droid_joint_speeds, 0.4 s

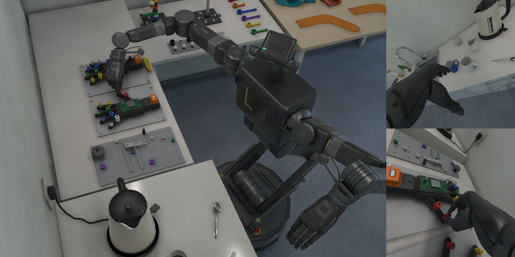R joints 94 86 -92 78 124 -63 -59, 449 -524 911, 4 4 -100, 75 66 5, 1, tips 15 36 124, 16 60 125, 7 45 63, -10 43 56, -22 42 51. L joints 33 105 12 95 105 -91 8, 351 502 1200, 0 0 -100, -100 0 0, 96, tips 15 12 123, 21 -106 124, 4 -106 125, -13 -107 122, -28 -104 102. Torso joints 241. Base. Camera 914 705 2250, -37 -50 -78, -83 55 4

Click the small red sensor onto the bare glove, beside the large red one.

[0.00, -0.01, 0.00, 0.01, 0.00, 0.01, 0.01, 1.00, 0.000, 0.000, 0.000, 0.000, 0.000, 0.000, 0.000, 0.000, 0.000, 0.000, 0.000, 0.000, 0.000, 0.000, 0.000, 0.00, 0.00, 0.00, 0.00, 0.00, 0.00, 0.00, 0.00, 0.000, 0.000, 0.000, 0.000, 0.000, 0.000, 0.000, 0.000, 0.000, 0.000, 0.000, 0.000, 0.000, 0.000, 0.000, 0.000, 0.000, 0.000, 0.000]
